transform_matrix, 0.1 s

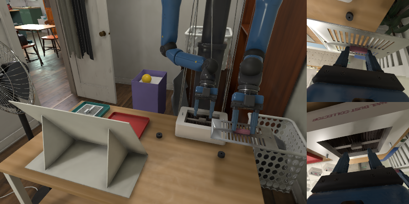R 400 8 92, 59 0 -81, 0 100 1, 56. L 550 148 153, 59 0 -81, -1 100 0, 49. Base. Camera 1150 4 562, -83 -25 -49, -29 96 0
right matrix: -0.808 0.005 0.589 0.400 0.007 1.000 0.002 0.008 -0.589 0.006 -0.808 0.092; gripper: 0.056
left matrix: -0.808 -0.006 0.589 0.550 -0.007 1.000 0.001 0.148 -0.589 -0.003 -0.808 0.153; gripper: 0.049
base: 0.000 0.000 0.000

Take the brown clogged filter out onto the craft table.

right matrix: -0.808 0.004 0.589 0.399 0.006 1.000 0.002 0.008 -0.589 0.006 -0.808 0.083
left matrix: -0.807 -0.006 0.590 0.550 -0.007 1.000 0.001 0.148 -0.590 -0.003 -0.807 0.153; gripper: 0.040
